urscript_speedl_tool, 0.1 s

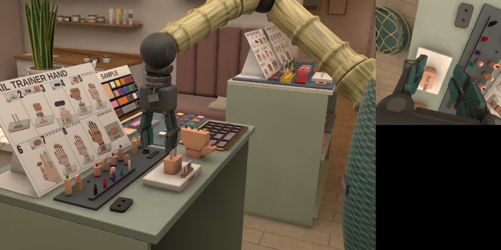R -67 357 975, 0 100 0, -93 1 37, 55. Camera 481, 1 30 95, 100 -2 0

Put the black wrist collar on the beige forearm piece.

speedl(in_tool([0.193, 0.052, 0.080, -0.01, 0.03, -0.10]), a=5)
rq_move(119)
